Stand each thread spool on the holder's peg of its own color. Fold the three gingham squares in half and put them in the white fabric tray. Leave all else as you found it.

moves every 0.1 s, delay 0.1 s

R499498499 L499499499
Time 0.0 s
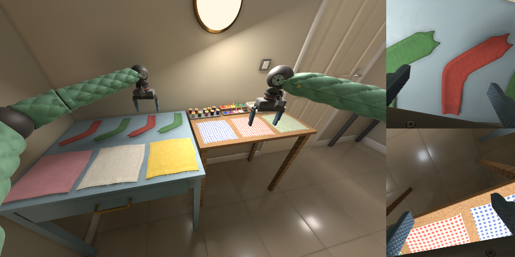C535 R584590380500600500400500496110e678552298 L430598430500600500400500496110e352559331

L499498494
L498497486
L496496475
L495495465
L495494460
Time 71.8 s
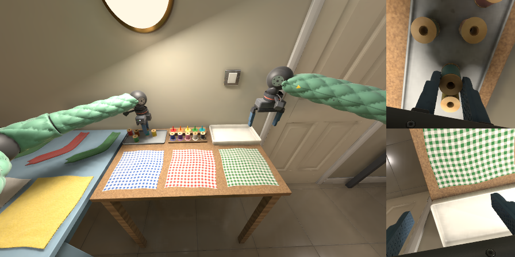C535 R584591380500600500400500496110e679552298 L427624413500600500497500600029e341572320

L509474500
L518479501
L527483502
L534486502
L536489502
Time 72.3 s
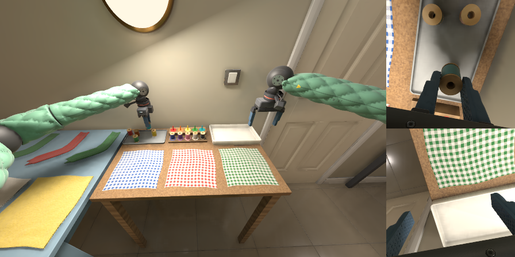C535 R584591380500600500400500496110e679552298 L435612414500600500497500600029e347567327

L537492502e526498523
L538493502e526498522
L541492502e530498524
L543493502500501499500
L544493503
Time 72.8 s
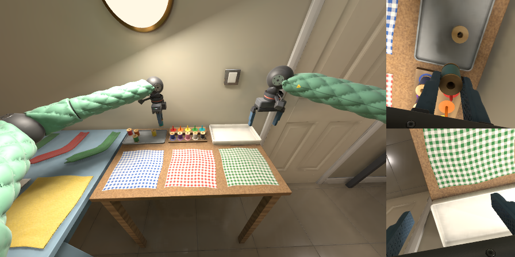C535 R584591380500600500400500496110e678552298 L453608416500600500497500600029e356565335

L545495503
L545494503501500500500
L544494503e539498523
L543495503e538498521
L541496503e537498519
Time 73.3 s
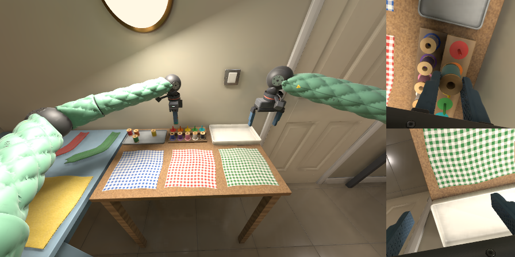C535 R583591380500600500400500496110e678552298 L478606418500600500498500600029e376564348

L539498502
L538497502
L535497502
L532498502
L530500501
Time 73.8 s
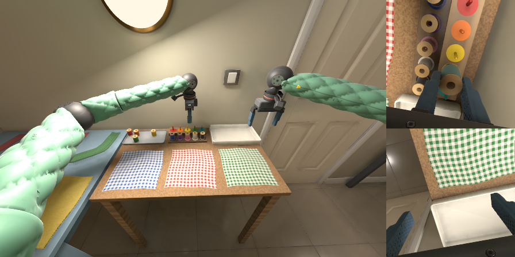C535 R583591380500600500400500496110e678552298 L496605419500600500498500600029e389564354

L528502501
L524503501
L521504501e524502507
L515505500
L511505500
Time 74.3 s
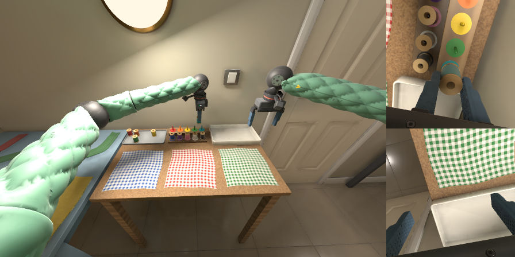C535 R583591380500600500400500496110e678552298 L510607420500600500498500600029e400565358

L506505500
L503504499
hold
hold
hold
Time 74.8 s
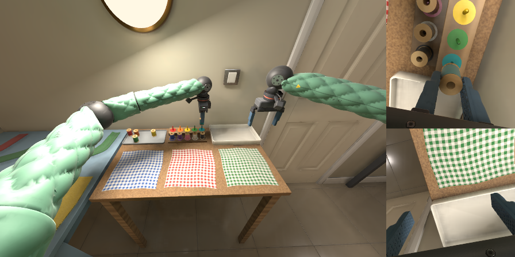C535 R583591380500600500400500496110e678552298 L514610421500600500498500600029e404565358

hold
L500500500
L500503501
L500505501
L499504500
L499504499
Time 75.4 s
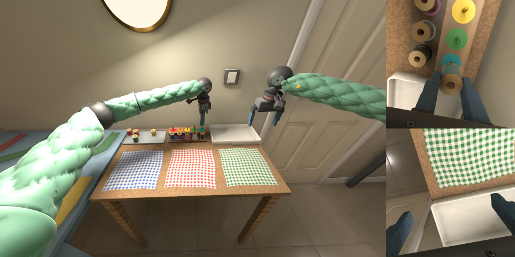C535 R583591380500600500400500496110e678552298 L514612421500600500498500600029e404566358

L499504499
L499504499
L499504499
L499505499
L499505499
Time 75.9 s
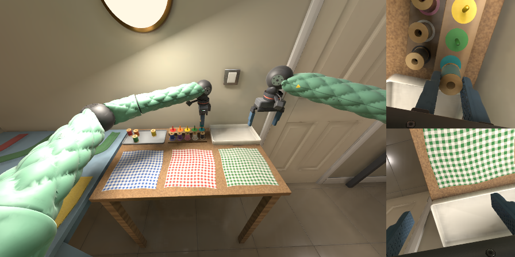C535 R583591380500600500400500496110e678552298 L514615421500600500498500600029e404568358

L499504499
L499504499
L499504498
L499505498
L499504499
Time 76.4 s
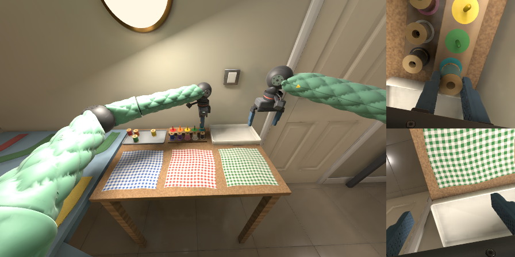C535 R583591380500600500400500496110e678552298 L514618421500600500498500600029e404570358

L499505499
L500504499
L500504499
L499502499
L499501499
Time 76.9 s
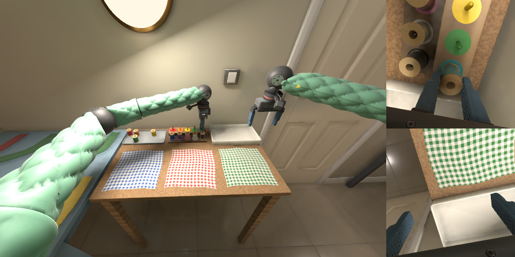C535 R583591380500600500400500496110e678552298 L514621421500600500498500600029e404571358

hold
L499499499499500500500
hold
L499499499500500500500
L499500499501500500512
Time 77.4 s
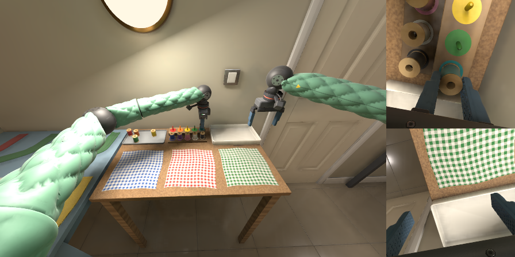C535 R583591380500600500400500496110e678552298 L514621421500600499498501600029e404572358

hold
hold
hold
hold
hold
L500492499
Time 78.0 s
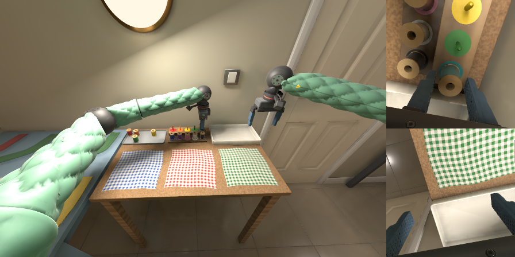C535 R583591380500600500400500496110e678552298 L514622421500600500498500600041e404572358

L499486499
L498481499e505491502
L494480498
L483482496
L471485493
